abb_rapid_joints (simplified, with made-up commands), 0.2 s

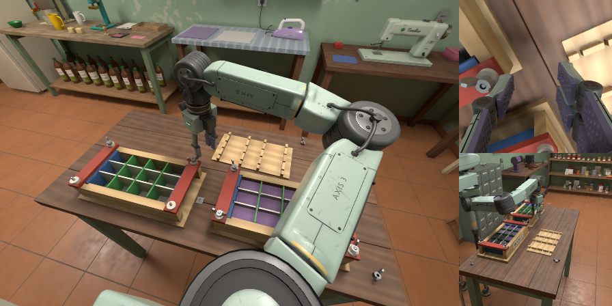R joints 30 102 -77 113 -74 97 22, 611 210 125, 0 0 -100, 89 -45 0, 45. Torso joints 620. Base. Camera 233 21 548, 65 18 -74, 27 -96 0
MoveAbsJ [29.5,101.6,-77.3,112.8,-74.5,96.8,22.1], v10, fine, tool0;
g_MoveTo 44.5;
Set_torso [619.5];
Set_base [0.0,0.0,0.0];

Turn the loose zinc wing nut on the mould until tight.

MoveAbsJ [31.7,101.0,-75.9,116.8,-73.9,97.2,18.6], v100, fine, tool0;
Set_base [0.0,-0.1,0.0];
